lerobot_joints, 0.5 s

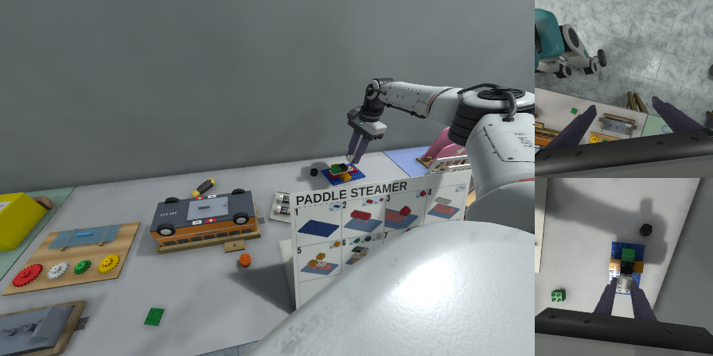R joints 97 68 -111 47 -78 81 -97, 448 -656 88, 0 0 -100, 96 -28 0, 31. L joints 39 121 -18 121 -56 97 -162, 255 432 304, 0 0 -100, 0 100 0, 128. Torso joints 356. Base. Head -33 43. Camera 139 -46 531, 61 -40 -68, -55 -84 0
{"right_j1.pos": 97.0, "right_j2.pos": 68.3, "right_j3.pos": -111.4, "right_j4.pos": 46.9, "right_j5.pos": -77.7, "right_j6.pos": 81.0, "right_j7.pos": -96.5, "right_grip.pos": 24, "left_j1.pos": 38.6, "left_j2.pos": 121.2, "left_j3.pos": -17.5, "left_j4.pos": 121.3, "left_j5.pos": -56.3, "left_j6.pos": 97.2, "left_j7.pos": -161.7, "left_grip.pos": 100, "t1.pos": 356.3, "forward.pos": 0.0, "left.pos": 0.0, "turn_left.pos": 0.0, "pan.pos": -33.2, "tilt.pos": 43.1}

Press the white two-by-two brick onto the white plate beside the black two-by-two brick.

{"right_j1.pos": 95.0, "right_j2.pos": 67.0, "right_j3.pos": -111.1, "right_j4.pos": 43.7, "right_j5.pos": -76.4, "right_j6.pos": 80.1, "right_j7.pos": -100.9, "right_grip.pos": 0, "left_j1.pos": 38.6, "left_j2.pos": 121.2, "left_j3.pos": -17.5, "left_j4.pos": 121.3, "left_j5.pos": -56.3, "left_j6.pos": 97.2, "left_j7.pos": -161.7, "left_grip.pos": 100, "t1.pos": 356.3, "forward.pos": 0.1, "left.pos": 0.0, "turn_left.pos": 0.0, "pan.pos": -33.1, "tilt.pos": 43.1}
